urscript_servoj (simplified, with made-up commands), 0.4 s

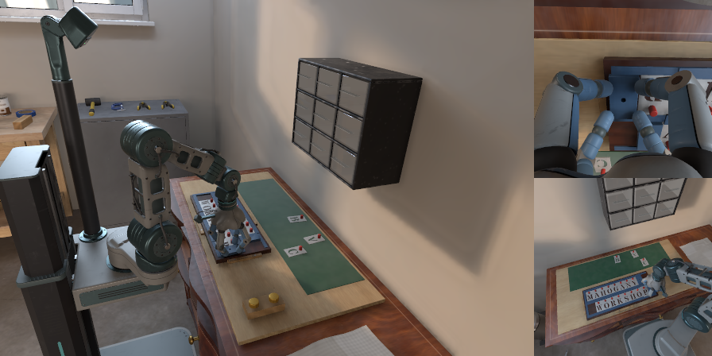R joints 66 -89 -7 138 1 46 -23, 367 -57 54, 5 0 -100, 70 71 4, 45, tips 0 -31 156, 34 0 156, 0 33 156, -32 0 156. Torso joints 511. Base. Camera 91 -989 775, 36 83 -43, 93 -37 4
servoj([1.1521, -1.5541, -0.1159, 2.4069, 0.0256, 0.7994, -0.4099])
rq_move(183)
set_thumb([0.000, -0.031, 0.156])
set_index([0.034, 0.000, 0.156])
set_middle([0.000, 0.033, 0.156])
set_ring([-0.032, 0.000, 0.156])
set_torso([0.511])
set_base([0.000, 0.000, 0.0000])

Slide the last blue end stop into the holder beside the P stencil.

servoj([1.1134, -1.5322, -0.0741, 2.3686, 0.0027, 0.8367, -0.3764])
rq_move(207)
set_thumb([0.000, -0.012, 0.148])
set_index([0.005, 0.000, 0.142])
set_middle([0.000, 0.002, 0.141])
set_ring([-0.003, 0.000, 0.141])
